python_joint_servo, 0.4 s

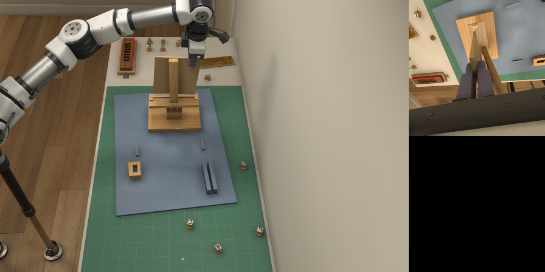R joints -55 107 85 51 88 109 -1, 790 338 331, -10 15 -98, 9 -98 -16, 6. Torso joints 667. Base. Camera 803 -699 1182, 3 65 -76, 100 1 5
arm.servo_j([-0.960, 1.869, 1.488, 0.896, 1.543, 1.910, -0.023])
arm.gripper.move(0.006)
torso.move(0.667)
base.move(0.000, 0.000, 0.000)

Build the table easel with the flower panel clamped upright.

arm.servo_j([-0.983, 1.852, 1.489, 0.965, 1.543, 1.893, -0.071])
arm.gripper.move(0.000)
